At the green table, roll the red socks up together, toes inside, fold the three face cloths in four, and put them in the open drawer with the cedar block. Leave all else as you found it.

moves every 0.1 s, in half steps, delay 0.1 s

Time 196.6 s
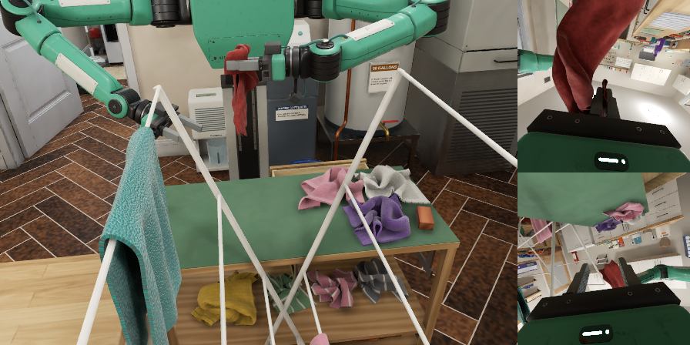C531 R452620495591527469534493594057e337548547 L477567485400502507493500400005e606554536

R502506498488476479500e518528471 L500442508502502502500
R500504498486478477500 L500442508501502504500
R502504498488480479500e518538473 L500446508
R502502498493486486500 L501466506
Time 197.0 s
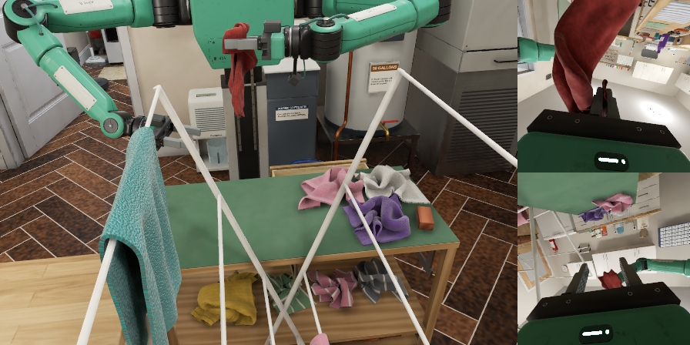C531 R452621494598509484516499599059e341554541 L476555486400500509491500400005e606548537

hold
hold
hold
hold
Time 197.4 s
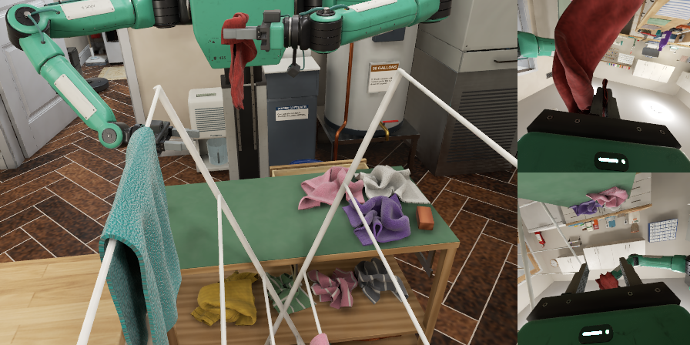C531 R452621494599505488512500599059e341555541 L476553486400500509491500400005e606547537

L502498502
R504498503 L504498503
R505496503
hold
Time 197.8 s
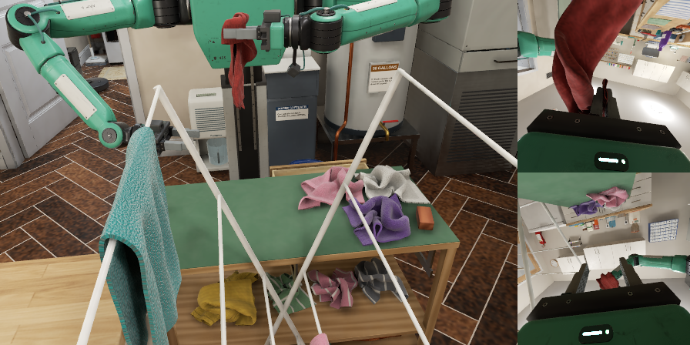C531 R452621494599505488512500599059e341555540 L477553486400500509491500400005e607547537

hold
hold
hold
hold
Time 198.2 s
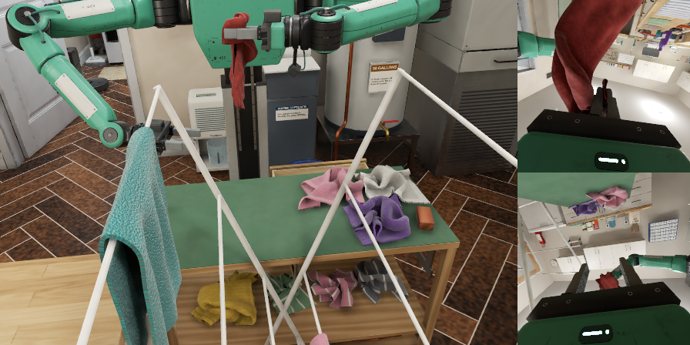C531 R453621494599505488512500599059e341555540 L477553486400500509491500400005e607547537

hold
hold
hold
hold
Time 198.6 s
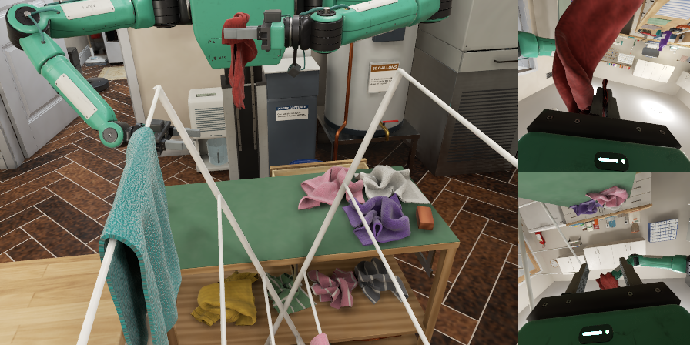C531 R453621494599505488512500599059e341555540 L477553486400500509491500400005e607547537

hold
hold
hold
hold
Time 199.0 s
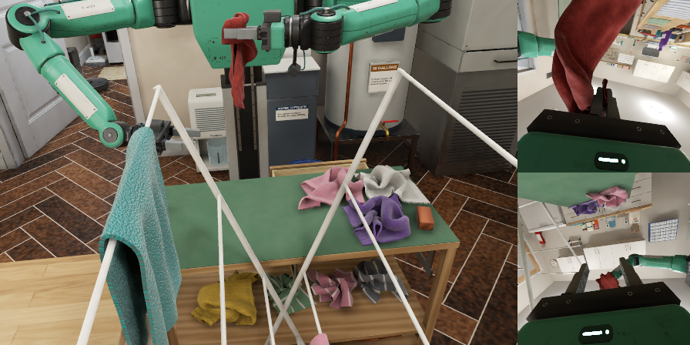C531 R453621494599505488512500599059e341555540 L477553486400500509491500400005e607547537

L505522503
L507546504
R502498502 L508558502
L508556502
